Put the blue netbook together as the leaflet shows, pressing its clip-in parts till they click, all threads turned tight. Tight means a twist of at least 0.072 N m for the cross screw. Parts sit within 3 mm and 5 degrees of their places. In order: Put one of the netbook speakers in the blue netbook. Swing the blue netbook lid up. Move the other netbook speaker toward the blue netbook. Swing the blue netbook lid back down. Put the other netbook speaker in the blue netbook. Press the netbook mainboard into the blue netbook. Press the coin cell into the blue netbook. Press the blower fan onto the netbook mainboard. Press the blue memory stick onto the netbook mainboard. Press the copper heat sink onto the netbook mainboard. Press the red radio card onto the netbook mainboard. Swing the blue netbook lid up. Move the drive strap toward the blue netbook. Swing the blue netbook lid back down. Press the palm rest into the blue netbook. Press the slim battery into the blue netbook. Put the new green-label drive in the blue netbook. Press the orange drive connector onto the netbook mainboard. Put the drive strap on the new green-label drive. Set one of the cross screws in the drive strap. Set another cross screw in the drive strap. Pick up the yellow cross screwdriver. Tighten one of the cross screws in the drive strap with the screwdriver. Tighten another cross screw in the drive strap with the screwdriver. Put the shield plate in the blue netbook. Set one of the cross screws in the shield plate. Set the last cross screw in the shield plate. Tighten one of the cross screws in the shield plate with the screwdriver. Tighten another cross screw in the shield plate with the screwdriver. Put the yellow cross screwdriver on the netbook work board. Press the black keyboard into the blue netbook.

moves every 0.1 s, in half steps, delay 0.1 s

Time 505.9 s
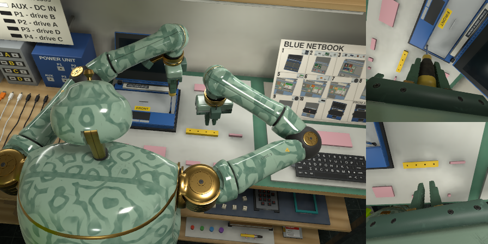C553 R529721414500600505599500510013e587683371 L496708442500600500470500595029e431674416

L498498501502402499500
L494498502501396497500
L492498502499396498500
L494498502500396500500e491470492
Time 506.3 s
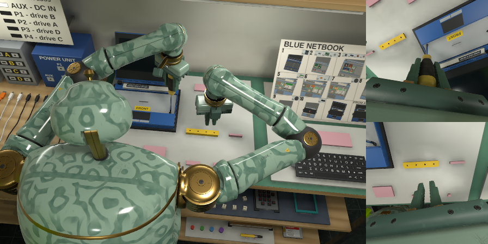C553 R529721414500600505599500510013e587683371 L495708442500600501419500559029e430671416

L495498497500396500500
L495498497500396500500
L493498498499396498500
L493498498499396498500e492490500
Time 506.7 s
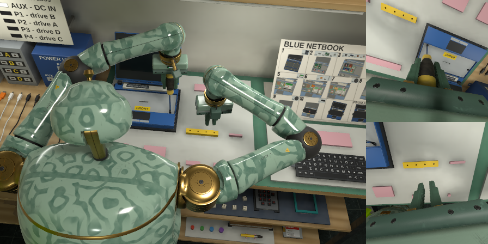C553 R529721414500600505599500510013e587683371 L494708442500600500401500486029e428665415

L496498495500394500500e494500502
L498498492500394500500e494502500
L498498494500396500500e496496499
L496498493499396498500e494496502
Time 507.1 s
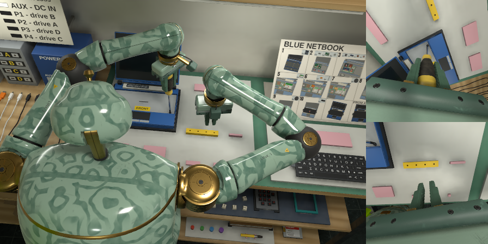C553 R529721414500600505599500510013e587683372 L493708442500600500439500421029e427663415

L498500492499396498500e497500503
L502498493500394500500e499500498
L502498493500394500500e503496497
L505498494500394500500e501498497
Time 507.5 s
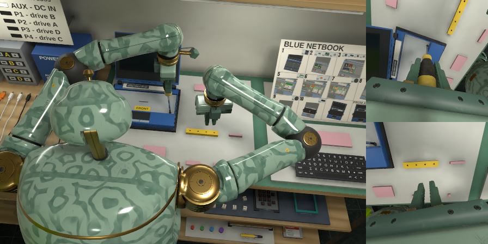C553 R529721414500600505599500510013e587683371 L493708440500600500521500402029e426663415

L503498495499396498500e500500500
L503498495499396498500e503500501
L503498497499396498500e504498501
L508498498500394500500e506500498
